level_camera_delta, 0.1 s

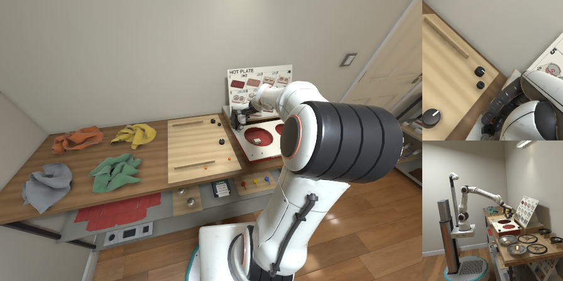R 154 531 637, 0 100 1, -37 -1 93, 13, tips 21 49 176, 34 82 178, 8 83 177, -14 57 87, -30 57 78. Base. Head -5 45. Camera 621, 0 71 71, 100 0 0

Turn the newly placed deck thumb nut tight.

R500500500500518500487t504535485i496482493m500483491r500501496l500501497 B500500500 E500499
